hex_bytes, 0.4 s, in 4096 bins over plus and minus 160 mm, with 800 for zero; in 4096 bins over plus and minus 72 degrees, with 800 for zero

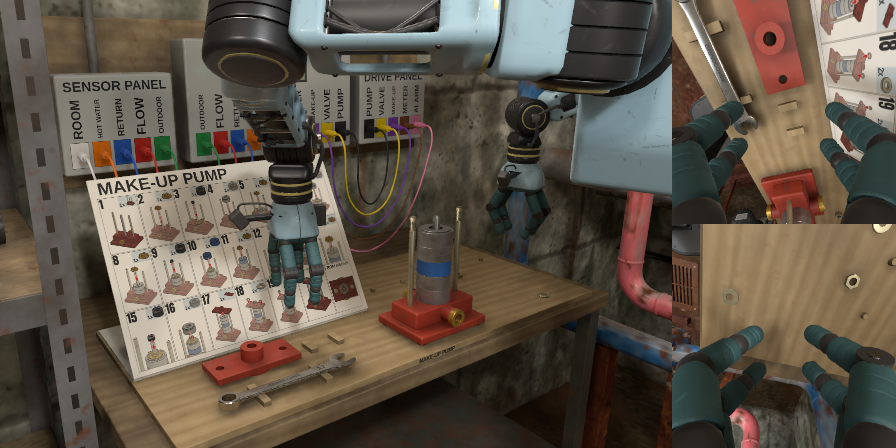R 357 338 1127, -1 100 1, -77 -1 64, 33, tips 18 -25 131, 19 25 131, -19 25 132, -19 -24 131. L -62 340 829, 1 100 0, -32 0 95, 67, tips 18 42 131, 19 -41 131, -19 -42 131, -19 42 131. Base. Camera 464, 0 28 96, 100 0 0

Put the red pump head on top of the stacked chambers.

8058007FE800800800B53800800800800800800800800800800800800A8979FA3C8008056B664E800800800800800800800800800800800800800800800
